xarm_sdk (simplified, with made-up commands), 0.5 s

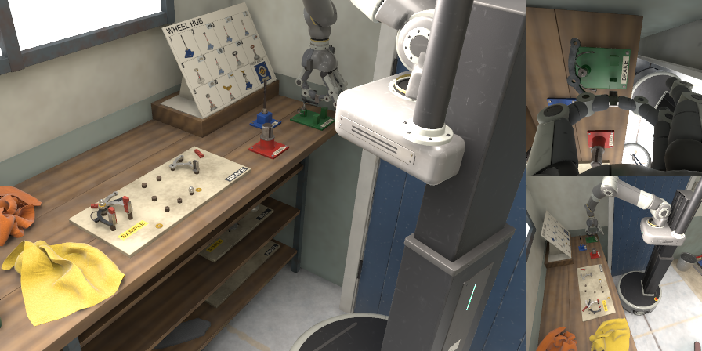R 600 -227 98, -4 -4 -100, -95 -30 4, 9, tips 0 -18 157, 30 94 176, 0 14 159, -30 98 175. Base. Camera -490 849 768, 66 -52 -54, -61 -80 2
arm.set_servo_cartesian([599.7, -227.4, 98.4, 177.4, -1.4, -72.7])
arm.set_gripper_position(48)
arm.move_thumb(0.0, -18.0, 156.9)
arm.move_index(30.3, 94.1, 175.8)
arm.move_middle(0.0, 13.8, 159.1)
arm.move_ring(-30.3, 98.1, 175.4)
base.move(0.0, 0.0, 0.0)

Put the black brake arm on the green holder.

arm.set_servo_cartesian([600.0, -229.0, 83.5, 178.2, -1.7, -72.7])
arm.set_gripper_position(0)
arm.move_thumb(0.0, -7.5, 151.0)
arm.move_middle(0.0, -4.9, 148.7)
arm.move_ring(-30.3, 98.5, 175.2)
